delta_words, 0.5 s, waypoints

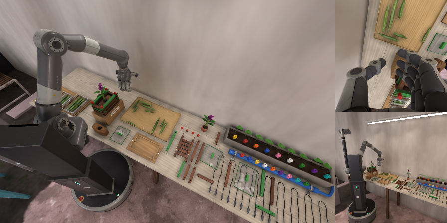R -270 898 881, -1 100 0, -18 0 -98, 29, tips 0 -27 176, 30 25 178, 0 25 178, -30 25 178. Base. Camera 1139, 5 81 58, 100 -6 0

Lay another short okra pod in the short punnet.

R right 32 down 116 near 155 cw 14 open 1t500500500i500499500m500500500r500500500 B500500500
